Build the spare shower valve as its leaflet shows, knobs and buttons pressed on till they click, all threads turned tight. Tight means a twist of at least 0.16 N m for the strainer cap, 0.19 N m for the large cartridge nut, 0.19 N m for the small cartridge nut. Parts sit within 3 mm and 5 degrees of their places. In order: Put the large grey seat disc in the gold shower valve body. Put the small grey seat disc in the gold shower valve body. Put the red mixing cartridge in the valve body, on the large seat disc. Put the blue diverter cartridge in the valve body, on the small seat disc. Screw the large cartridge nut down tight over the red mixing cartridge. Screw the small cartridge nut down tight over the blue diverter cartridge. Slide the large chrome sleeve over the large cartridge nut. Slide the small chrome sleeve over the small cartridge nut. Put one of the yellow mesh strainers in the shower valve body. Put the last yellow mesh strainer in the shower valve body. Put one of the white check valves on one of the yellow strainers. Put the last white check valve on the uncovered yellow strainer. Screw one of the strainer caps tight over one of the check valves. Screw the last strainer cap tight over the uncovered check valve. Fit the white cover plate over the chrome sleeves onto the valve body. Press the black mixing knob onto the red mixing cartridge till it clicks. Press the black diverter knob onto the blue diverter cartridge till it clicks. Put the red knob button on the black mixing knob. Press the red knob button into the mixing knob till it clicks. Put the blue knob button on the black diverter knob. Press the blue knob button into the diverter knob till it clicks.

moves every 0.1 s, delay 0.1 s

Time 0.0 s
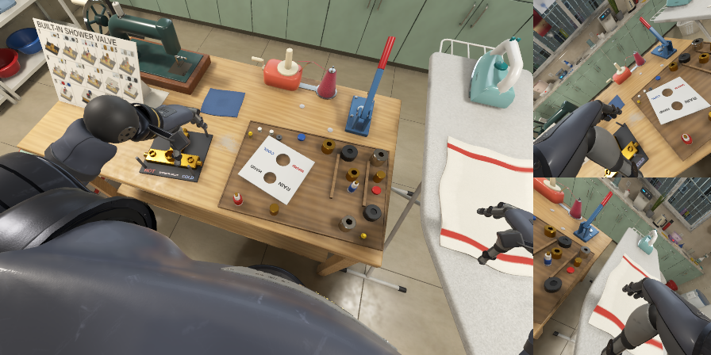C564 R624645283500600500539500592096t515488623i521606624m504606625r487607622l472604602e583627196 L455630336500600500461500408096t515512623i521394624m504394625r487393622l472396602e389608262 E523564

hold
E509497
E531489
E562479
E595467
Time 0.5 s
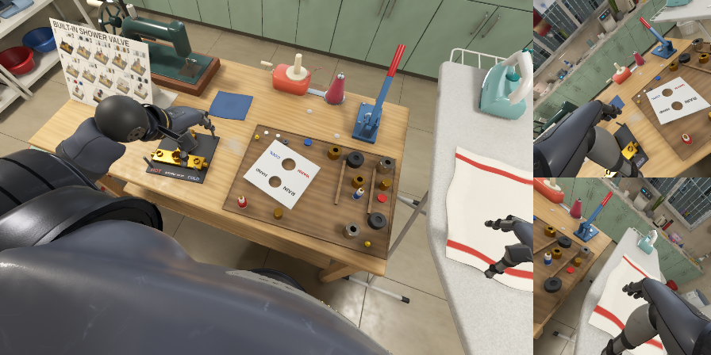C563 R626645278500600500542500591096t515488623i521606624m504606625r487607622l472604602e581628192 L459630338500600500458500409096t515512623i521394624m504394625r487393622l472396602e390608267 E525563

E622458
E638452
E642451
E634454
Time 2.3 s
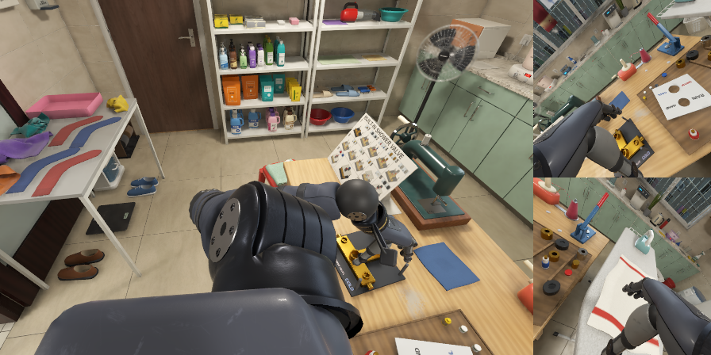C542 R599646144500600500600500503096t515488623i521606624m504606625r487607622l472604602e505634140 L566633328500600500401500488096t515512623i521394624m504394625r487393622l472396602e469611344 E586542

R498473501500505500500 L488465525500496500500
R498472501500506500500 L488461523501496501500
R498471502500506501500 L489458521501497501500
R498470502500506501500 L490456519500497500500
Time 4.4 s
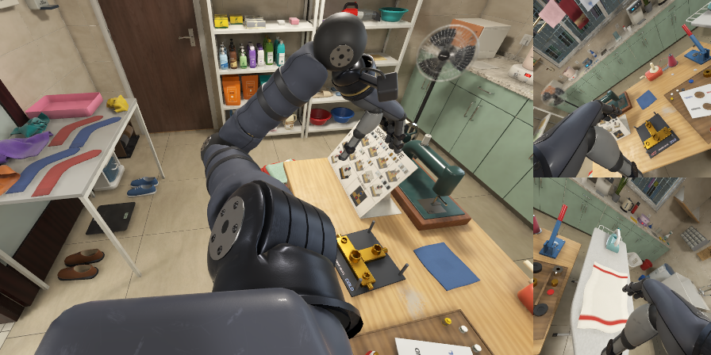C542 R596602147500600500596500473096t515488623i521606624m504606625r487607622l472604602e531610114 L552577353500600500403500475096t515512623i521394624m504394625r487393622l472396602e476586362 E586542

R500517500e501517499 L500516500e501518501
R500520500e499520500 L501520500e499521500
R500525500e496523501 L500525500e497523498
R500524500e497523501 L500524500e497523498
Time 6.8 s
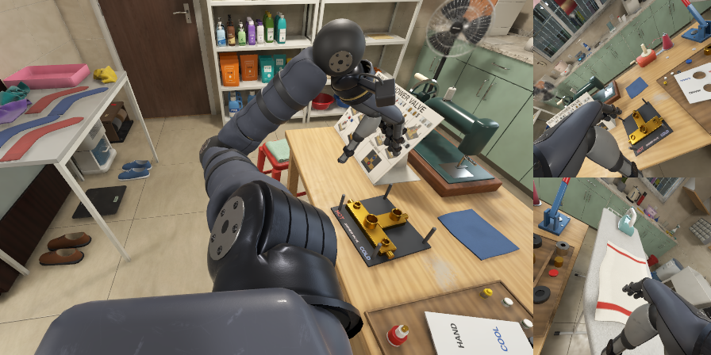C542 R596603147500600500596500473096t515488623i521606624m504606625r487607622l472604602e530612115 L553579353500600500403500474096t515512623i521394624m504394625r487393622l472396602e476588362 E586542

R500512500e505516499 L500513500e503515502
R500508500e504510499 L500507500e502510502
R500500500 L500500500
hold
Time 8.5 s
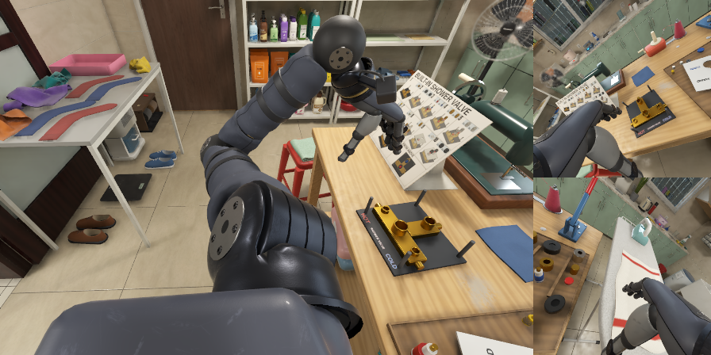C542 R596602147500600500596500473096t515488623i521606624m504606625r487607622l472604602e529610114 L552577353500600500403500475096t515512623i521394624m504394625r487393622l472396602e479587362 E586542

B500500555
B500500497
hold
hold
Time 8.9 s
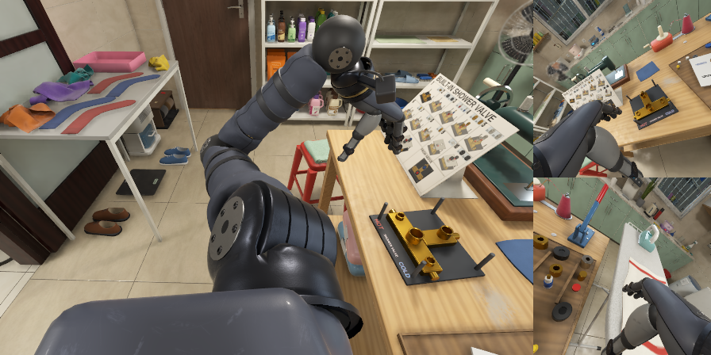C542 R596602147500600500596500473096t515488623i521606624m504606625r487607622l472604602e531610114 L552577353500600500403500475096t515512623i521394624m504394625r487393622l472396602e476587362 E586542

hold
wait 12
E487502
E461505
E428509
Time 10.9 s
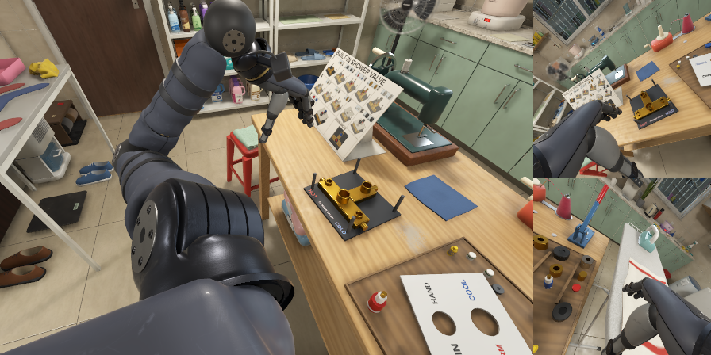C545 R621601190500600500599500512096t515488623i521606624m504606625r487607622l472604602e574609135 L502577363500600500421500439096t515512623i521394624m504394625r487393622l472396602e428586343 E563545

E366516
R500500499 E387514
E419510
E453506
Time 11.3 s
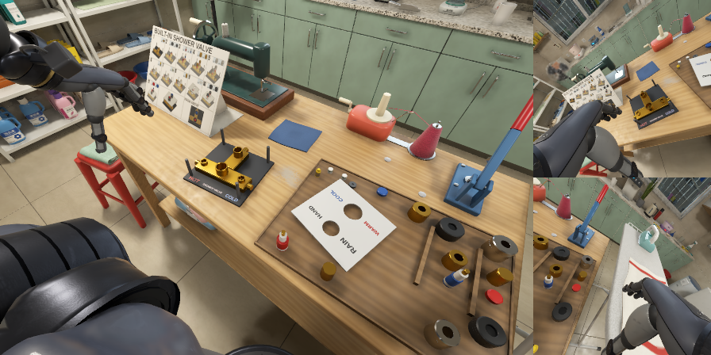C549 R624600265500600500576500565096t515488623i521606624m504606625r487607622l472604602e615608193 L429575342500600500468500405096t515512623i521394624m504394625r487393622l472396602e379585284 E529549

hold
hold
hold
R500500500
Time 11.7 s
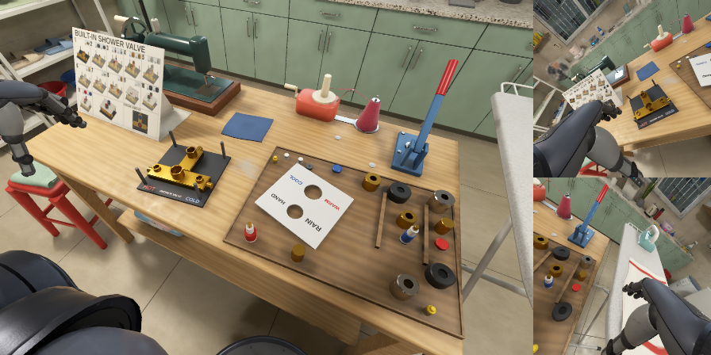C550 R617600285500600500564500577096t515488623i521606624m504606625r487607622l472604602e620608212 L412575329500600500484500401096t515512623i521394624m504394625r487393622l472396602e372584264 E520550

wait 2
R500499500 L500499500
R500495500e500495499 L500495500e500495500
R500488500e499488499 L500488500e500488500
R500480500e500481500 L500481500e500481500
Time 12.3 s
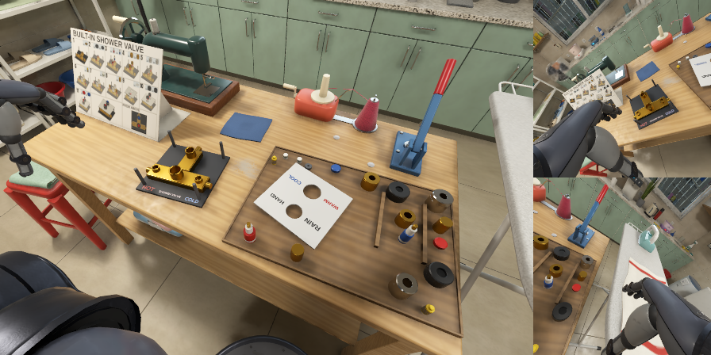C550 R617599285500600500564500577096t515488623i521606624m504606625r487607622l472604602e621608213 L412575329500600500484500401096t515512623i521394624m504394625r487393622l472396602e372584264 E520550

R500475500e502477502 L500475499e499477502
R500474500e502476503 L500474500e499476503
R500476500e501478501 L500476500e500477501
R500478500e500478500 L500478500e500478500
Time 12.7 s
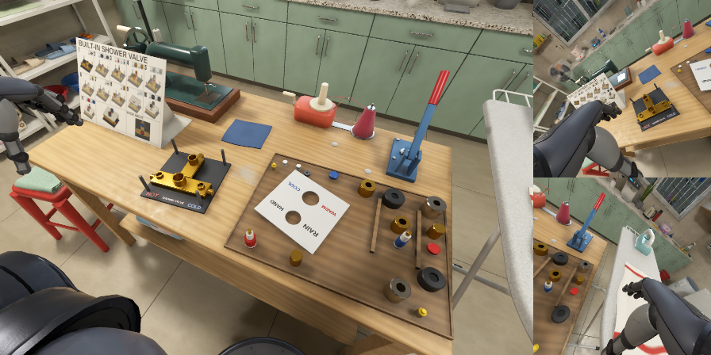C550 R617598285500600500564500577096t515488623i521606624m504606625r487607622l472604602e621607214 L412573329500600500484500401096t515512623i521394624m504394625r487393622l472396602e372584265 E520550

R500479499e500479499 L500479500e500479500
R500480500e500480499 L500480500e500479500
R500480500e500480499 L500480500e500480499
R500480500e499480499 L500480500e500480499
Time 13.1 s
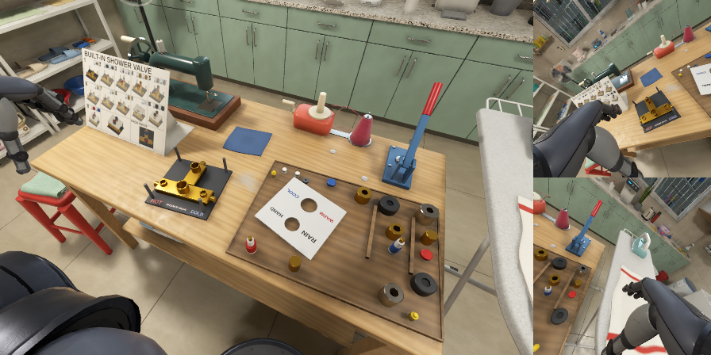C550 R617598285500600500564500577096t515488623i521606624m504606625r487607622l472604602e621607214 L412573329500600500484500401096t515512623i521394624m504394625r487393622l472396602e372583265 E520550

R500483500e497482497 L500484500e501482496
R500490500e497488496 L500490500e501488495
hold
hold
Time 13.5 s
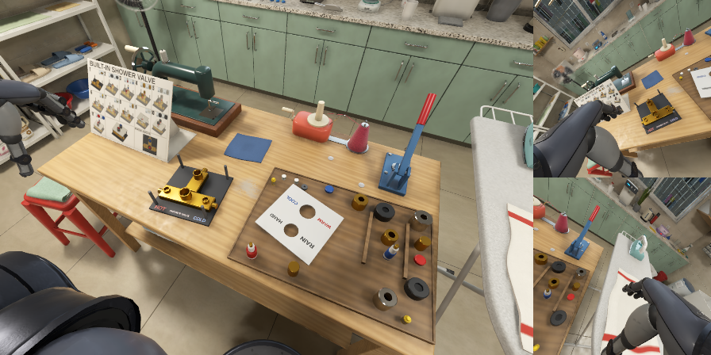C550 R617600285500600500564500577096t515488623i521606624m504606625r487607622l472604602e620608213 L412575329500600500484500401096t515512623i521394624m504394625r487393622l472396602e372584264 E520550

hold
hold
hold
B500500501
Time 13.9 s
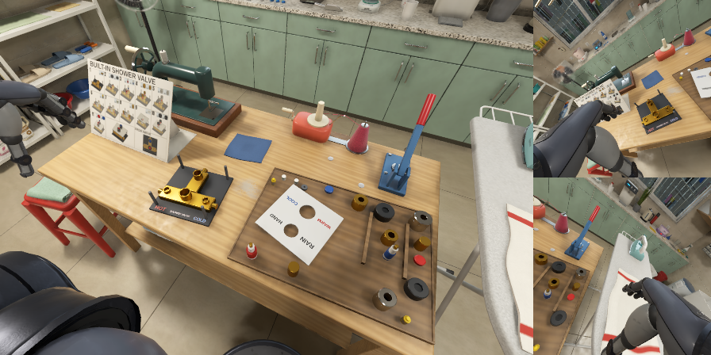C550 R617600285500600500564500577096t515488623i521606624m504606625r487607622l472604602e620608213 L412575329500600500484500401096t515512623i521394624m504394625r487393622l472396602e372584263 E520550

B500500506
L500500500 B500500513
B500500521
L499500499 B500500527
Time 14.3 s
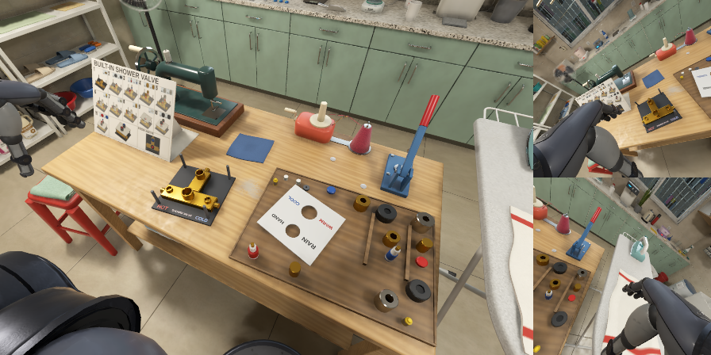C550 R617600285500600500564500577096t515488623i521606624m504606625r487607622l472604602e620608214 L412575329500600500484500401096t515512623i521394624m504394625r487393622l472396602e372584263 E520550

L499500499 B500500534
B500500540
R500500501 B500500546
B500500552
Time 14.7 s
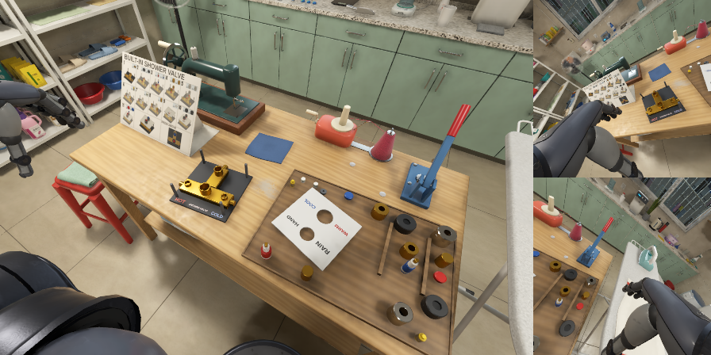C550 R617600285500600500564500577096t515488623i521606624m504606625r487607622l472604602e620608213 L411575329500600500484500401096t515512623i521394624m504394625r487393622l472396602e372585264 E520550

L499500500 B500500558
R499499500 B500500562
L499500499 B500500567
B500500571
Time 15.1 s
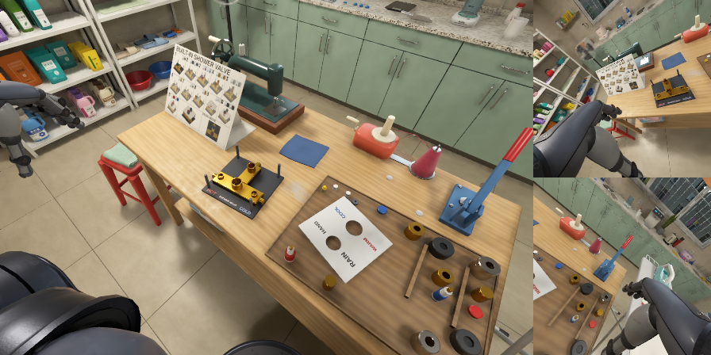C550 R617600285500600500564500577096t515488623i521606624m504606625r487607622l472604602e620608213 L411575329500600500484500401096t515512623i521394624m504394625r487393622l472396602e372585263 E520550

R500500500 B500500575
B500500577
B500500580
B500500582
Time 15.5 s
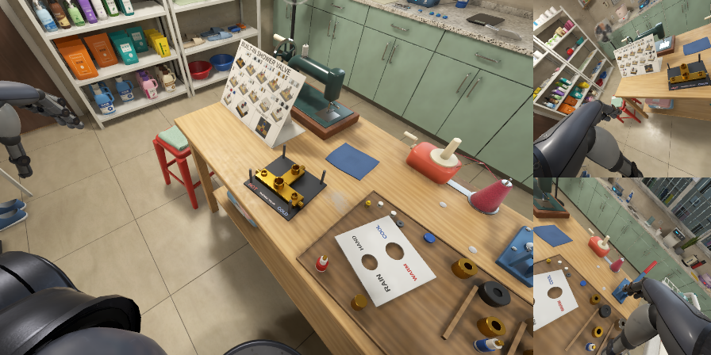C550 R617600285500600500564500577096t515488623i521606624m504606625r487607622l472604602e620608213 L411575329500600500484500401096t515512623i521394624m504394625r487393622l472396602e372585263 E520550

B500500584
B500500584
B500500584
B500500584
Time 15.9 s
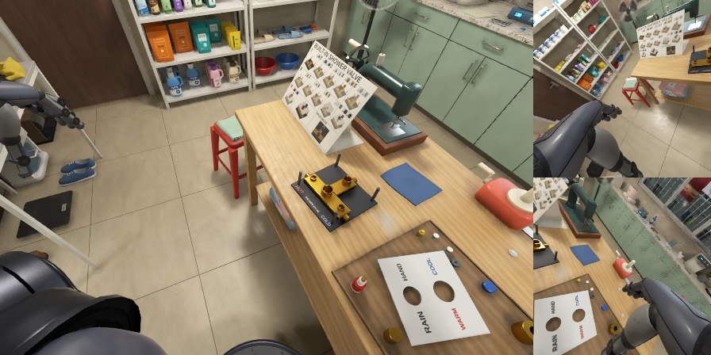C550 R617600285500600500564500577096t515488623i521606624m504606625r487607622l472604602e621608217 L411575329500600500484500401096t515512623i521394624m504394625r487393622l472396602e371585259 E520550

R500500500 B500500583
B500500581
B500500579
B500500576
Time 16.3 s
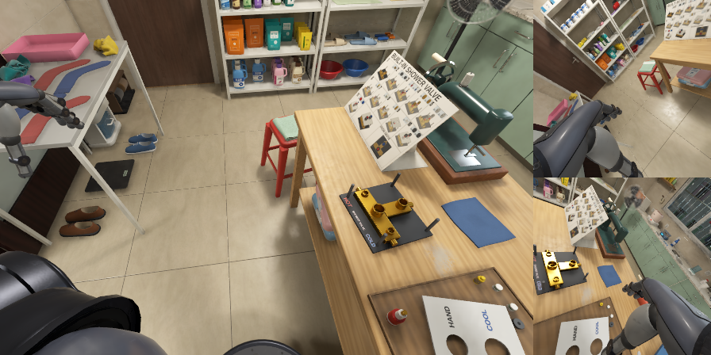C550 R617600285500600500564500577096t515488623i521606624m504606625r487607622l472604602e621608217 L411575329500600500484500401096t515512623i521394624m504394625r487393622l472396602e371585259 E520550

B500500572
B500500568
B500500564
B500500559
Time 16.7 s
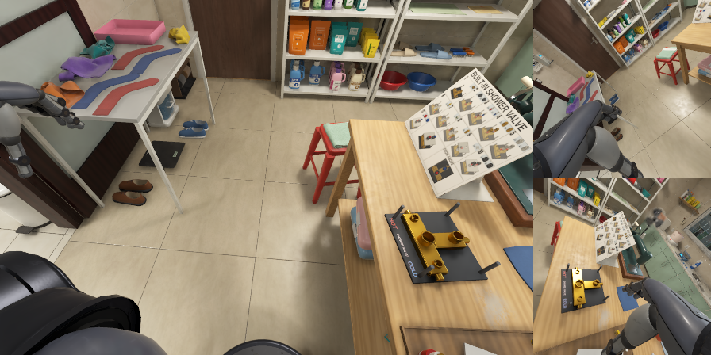C550 R617600285500600500564500577096t515488623i521606624m504606625r487607622l472604602e620608213 L411575329500600500484500401096t515512623i521394624m504394625r487393622l472396602e372585263 E520550

B500500553
B500500548
R500500499 B500500542
B500500535
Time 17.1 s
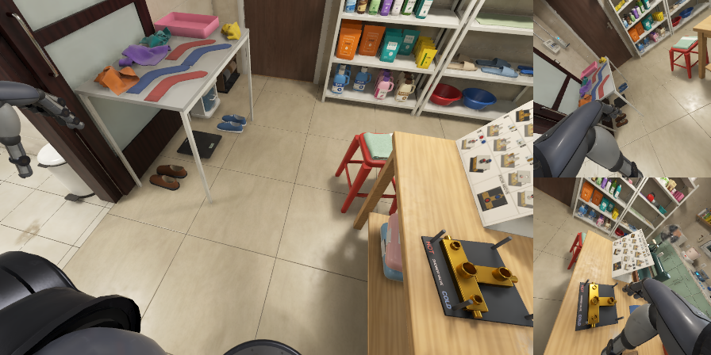C550 R617600285500600500564500577096t515488623i521606624m504606625r487607622l472604602e621608213 L411575329500600500484500401096t515512623i521394624m504394625r487393622l472396602e372585263 E520550

R501500499 L501500500 B500500528
B500500522
L501499501 B500500515
R500500499 L501499501 B500500508
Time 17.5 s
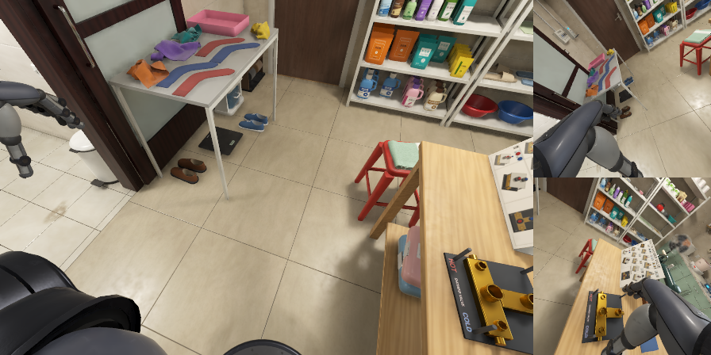C550 R617600285500600500564500577096t515488623i521606624m504606625r487607622l472604602e620608213 L411575329500600500484500401096t515512623i521394624m504394625r487393622l472396602e372585263 E520550

B503500502
B511500500
B522500499
B534500499
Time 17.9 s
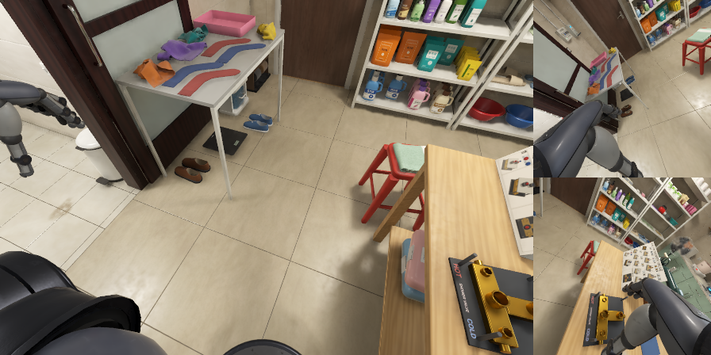C550 R617599285500600500564500577096t515488623i521606624m504606625r487607622l472604602e621608214 L412575329500600500484500401096t515512623i521394624m504394625r487393622l472396602e373585265 E520550

R502502505 B544500499
B553500500
B559500500
B563500500
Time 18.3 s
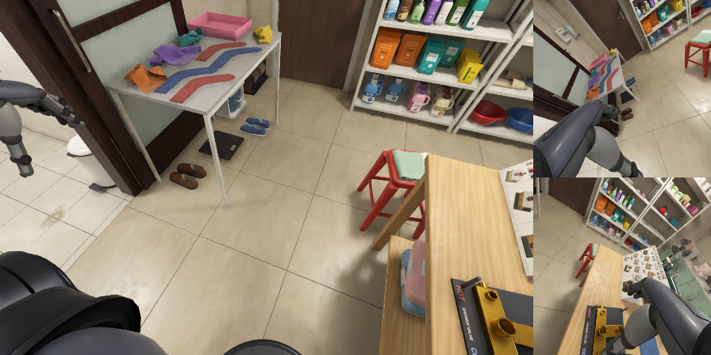C550 R617600285500600500564500577096t515488623i521606624m504606625r487607622l472604602e620608213 L412575329500600500484500401096t515512623i521394624m504394625r487393622l472396602e372585264 E520550

B564500500
B564500500
B562500500
B557500499
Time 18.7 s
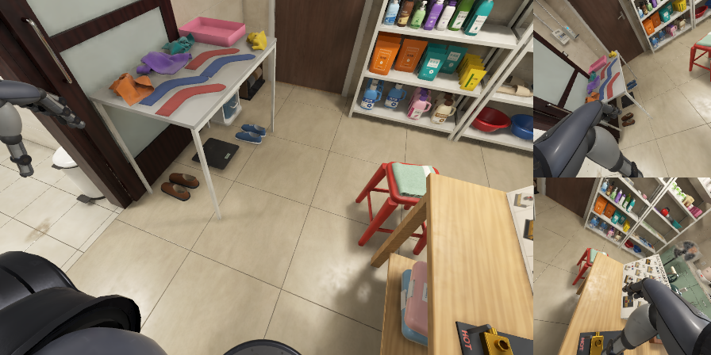C550 R617600285500600500564500577096t515488623i521606624m504606625r487607622l472604602e620608213 L412575329500600500484500401096t515512623i521394624m504394625r487393622l472396602e372584263 E520550

B549500499
B540500500
B530500500
B519500500
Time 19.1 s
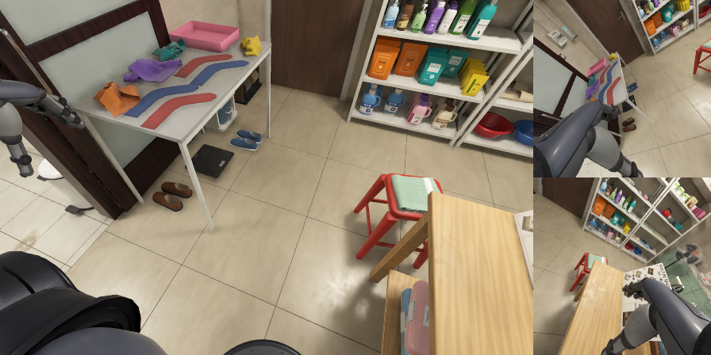C550 R617600285500600499564501577096t515488623i521606624m504606625r487607622l472604602e620608212 L412575329500600499484499401096t515512623i521394624m504394625r487393622l472396602e372584263 E520550

hold
B501500495
B499500487
B499500478
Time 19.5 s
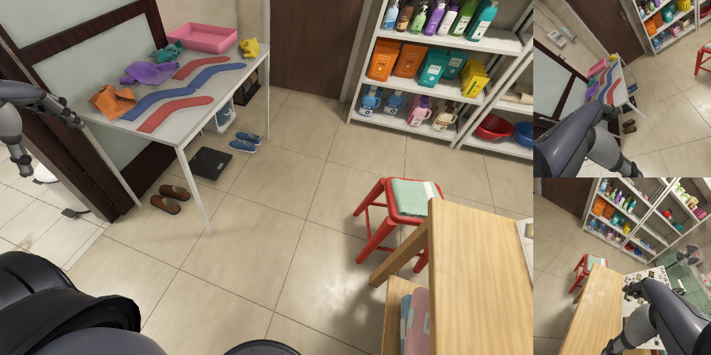C550 R617600285500600499564501577096t515488623i521606624m504606625r487607622l472604602e620608211 L412575329500600499484499401096t515512623i521394624m504394625r487393622l472396602e372584263 E520550

L502500502 B500500470
R501501501 B500500462
R501500499 B500500454
B500500447
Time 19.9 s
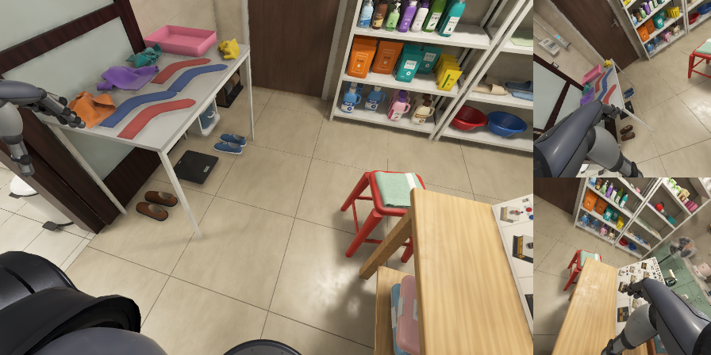C550 R617600285500600500564500577096t515488623i521606624m504606625r487607622l472604602e620608211 L412575329500600500484500401096t515512623i521394624m504394625r487393622l472396602e373584266 E520550

L501500499 B500500441
B500500436
B500500430
B500500426
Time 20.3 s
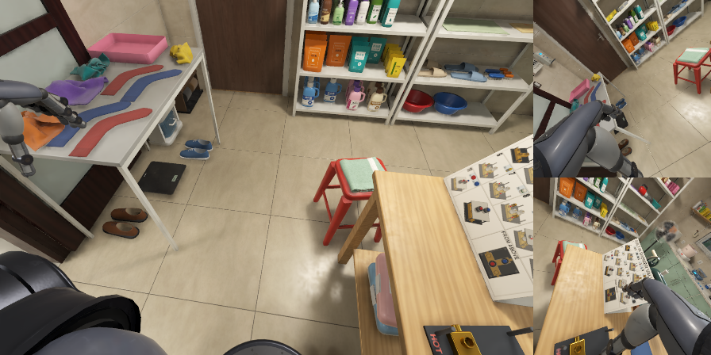C550 R617599285500600500564500577096t515488623i521606624m504606625r487607622l472604602e620608213 L412575329500600500484500401096t515512623i521394624m504394625r487393622l472396602e372584264 E520550

R501500499 B500500423
B500500420
B500500418
B500500418
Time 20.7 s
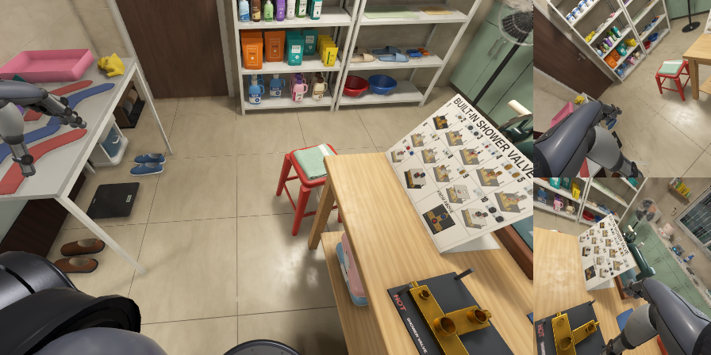C550 R617600285500600500564500577096t515488623i521606624m504606625r487607622l472604602e620608208 L412575329500600499484499401096t515512623i521394624m504394625r487393622l472396602e373584268 E520550

B500500418
B500500419
B500500421
B500500424
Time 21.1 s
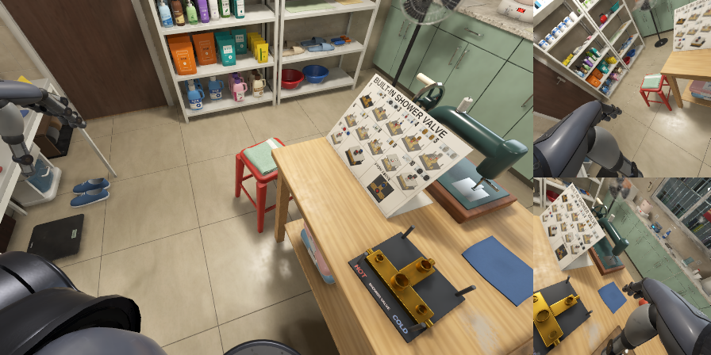C550 R618600284500600500564500577096t515488623i521606624m504606625r487607622l472604602e620608212 L412575329500600499484499401096t515512623i521394624m504394625r487393622l472396602e372584264 E520550

B500500427
B500500432
B500500438
R499500500 B500500444
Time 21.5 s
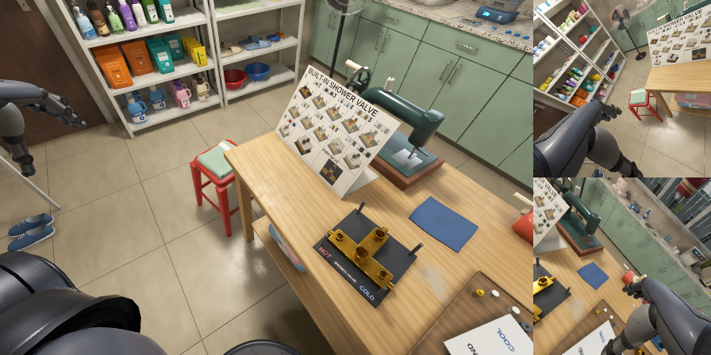C550 R617600285500600500564500577096t515488623i521606624m504606625r487607622l472604602e620608212 L412575329500600499484499401096t515512623i521394624m504394625r487393622l472396602e372584264 E520550

B500500451
B500500458
L499500500 B500500465
R500500501 B500500473
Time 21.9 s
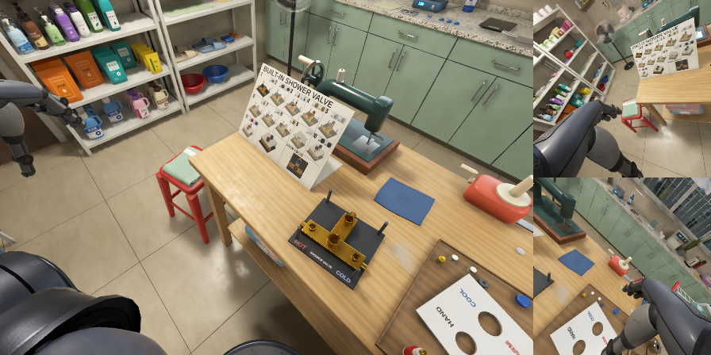C550 R617600285500600500564500577096t515488623i521606624m504606625r487607622l472604602e620608212 L412575329500600499484499401096t515512623i521394624m504394625r487393622l472396602e372584264 E520550

L499500499 B500500482
R499500501 L499500499 B500500491
hold
hold
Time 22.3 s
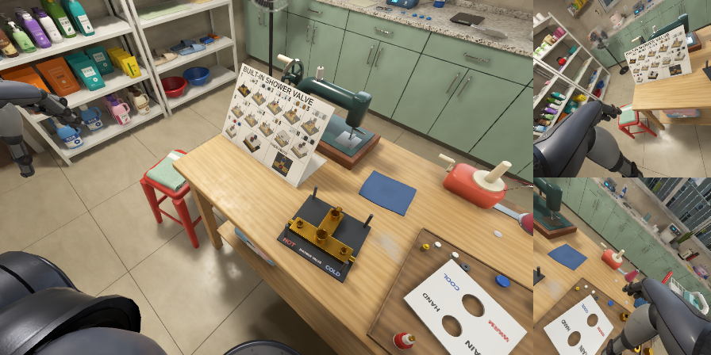C550 R617600285500600500564500577096t515488623i521606624m504606625r487607622l472604602e620608213 L412575329500600500484500401096t515512623i521394624m504394625r487393622l472396602e372584264 E520550

hold
hold
E498500
E483500
E454500
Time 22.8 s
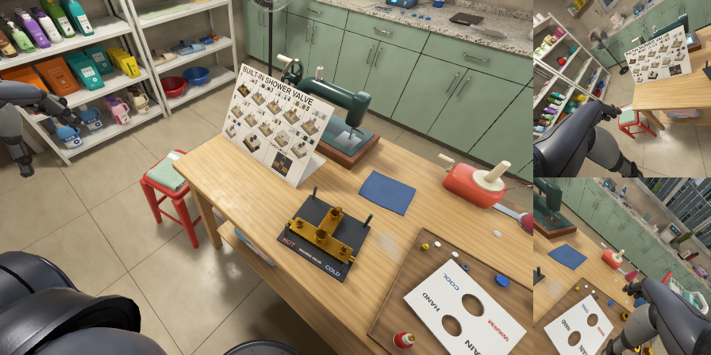C550 R617600285500600500564500577096t515488623i521606624m504606625r487607622l472604602e620608213 L412575329500600500484500401096t515512623i521394624m504394625r487393622l472396602e372584263 E520550

E420500
E390500
E373500
E371500
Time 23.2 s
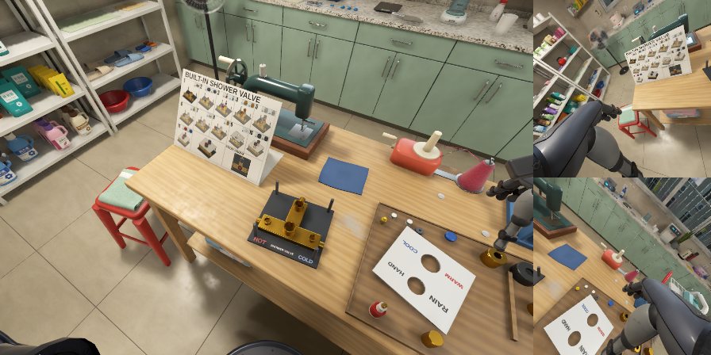C550 R598600315500600500540500592096t515488623i521606624m504606625r487607622l472604602e621608247 L388575300500600500512500401096t515512623i521394624m504394625r487393622l472396602e369584227 E504550

E386500
E415500
E450500
hold
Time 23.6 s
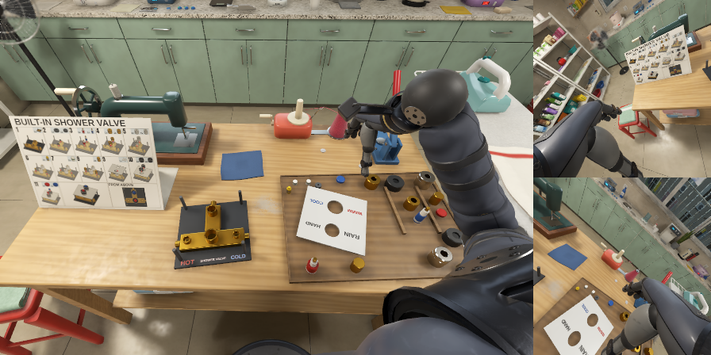C550 R546600352500600500491500600096t515488623i521606624m504606625r487607622l472604602e599608304 L370575237500600500559500419096t515512623i521394624m504394625r487393622l472396602e388584163 E475550

hold
hold
hold
hold
hold
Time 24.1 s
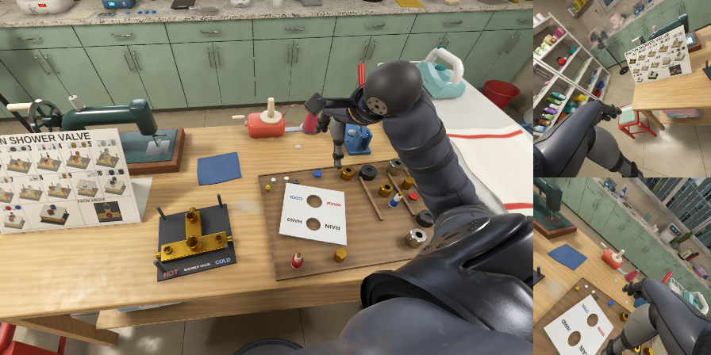C550 R536600355500600500483500598096t515488623i521606624m504606625r487607622l472604602e593608311 L370575227500600500565500424096t515512623i521394624m504394625r487393622l472396602e394584154 E470550

R501501500 L500501501
R501505500e500505500 L500505500e500505500
R500512500e500513501 L500512500e500512500
R500519500e500519500 L500519500e500519500
R500524500e501523497 L500524500e502523499
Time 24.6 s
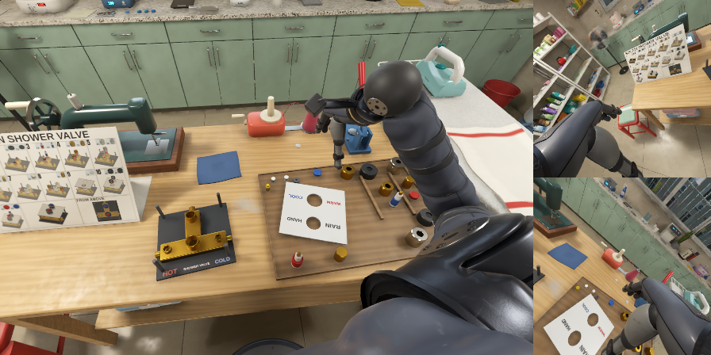C550 R536600356500600500483500598096t515488623i521606624m504606625r487607622l472604602e593608311 L370575227500600500565500424096t515512623i521394624m504394625r487393622l472396602e395584154 E470550

R500526500e501524496 L500526500e503525499
R499524500e500523498 L500524499e502524499
R500521500e500521500 L500521500e500521500
R500520500e500521500 L500521501e500520500
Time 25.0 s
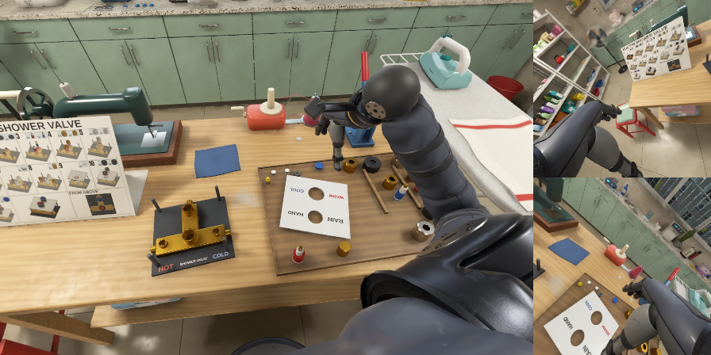C550 R536602355500600500483500598096t515488623i521606624m504606625r487607622l472604602e594609310 L370577227500600500565500424096t515512623i521394624m504394625r487393622l472396602e396586154 E470550

R500519500e500520501 L500520501e499520500
R500520500e500520501 L501520500e499520500
R500521500e500521500 L500520499e500521500
R500519500e500520501 L500518499e499520501
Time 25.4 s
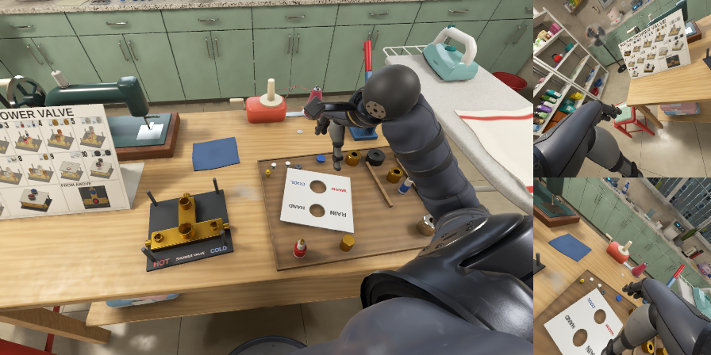C550 R536601355500600500483500598096t515488623i521606624m504606625r487607622l472604602e594609310 L370577227500600500565500424096t515512623i521394624m504394625r487393622l472396602e395585154 E470550

R500512500e499515505 L500512500e496515502
Re499507505
hold
hold
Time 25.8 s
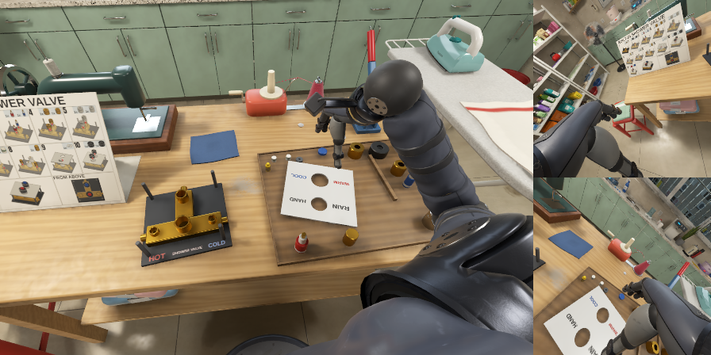C550 R536600356500600500483500598096t515488623i521606624m504606625r487607622l472604602e593608312 L370575227500600500565500424096t515512623i521394624m504394625r487393622l472396602e394584154 E470550

hold
L500501500
R500501500
Ri499500500m500491500r500498500
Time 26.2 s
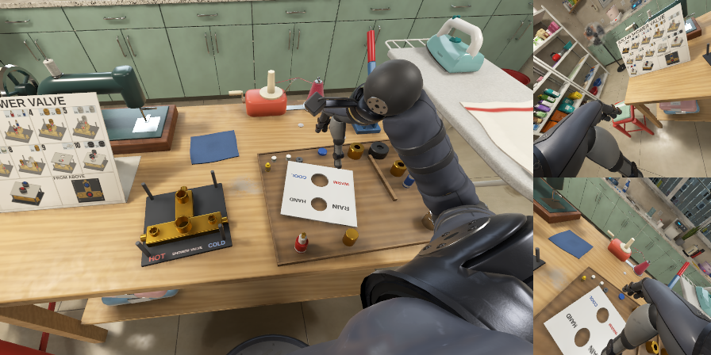C550 R536600355500600500483500598096t515488623i521606624m504606625r487607622l472604602e593608311 L370575227500600500565500424096t515512623i521394624m504394625r487393622l472396602e394584154 E470550

Ri497500500m500470494r500475500l501490505
Ri495500500m501448474r501445484l504460505
Ri495500500m502450454r502442458l507438483
Rm502472458r502464447l506450456
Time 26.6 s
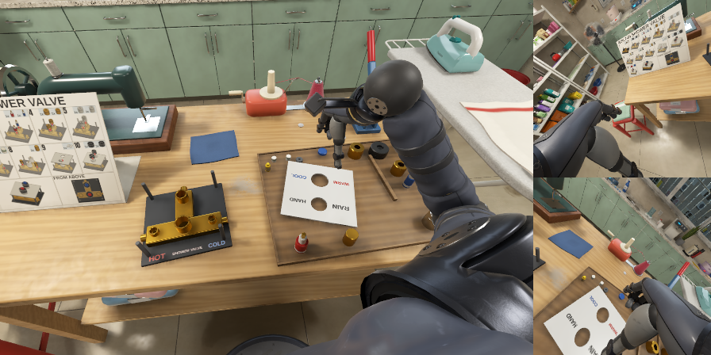C550 R536600355500600500483500598080t515488623i517605624m505561608r488562613l475575609e593608311 L370575227500600500565500424096t515512623i521394624m504394625r487393622l472396602e394584154 E470550

Rr501489464l503478457
Rr501499486l500499475
Rr500501497l500500494
Rr500500498l501500498
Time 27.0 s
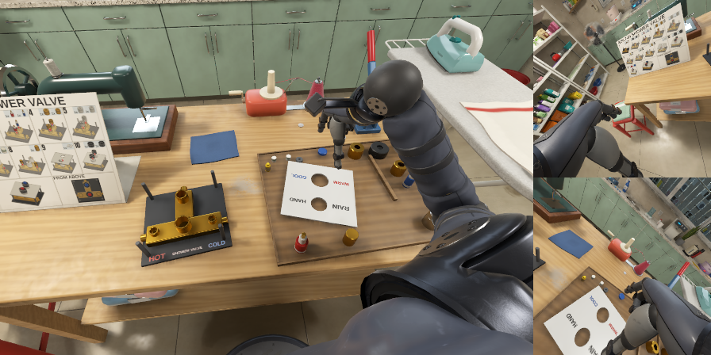C550 R536600355500600500483500598072t515488623i515605624m506544575r490540568l478539562e593608311 L370575227500600500565500424096t515512623i521394624m504394625r487393622l472396602e394584154 E470550

Rl500500498
Rl500500498
R501503500500496501500t500508502i500486502l500500499e507499494
R501507501499489504500t500512501i500483498e519497483
R502512502499485506500t500512501i500485496e525496475
R502518503498483507500t500509498i500488485e517504472
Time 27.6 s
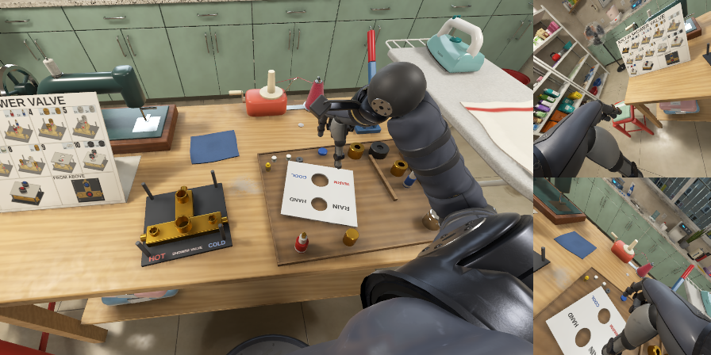C550 R536601356498600499475500597058t515495625i515592625m506544575r490540566l479539560e597607308 L370575227500600500565499424096t515512623i521394624m504394625r487393622l472396602e395584154 E470550

R502522503498483506500t500509493i501489485
R501523504498485506500t500512485i501492489 L500500500
R502523503497491506500t501511484
R502523503497498506500t500507492i500500499 L500500500
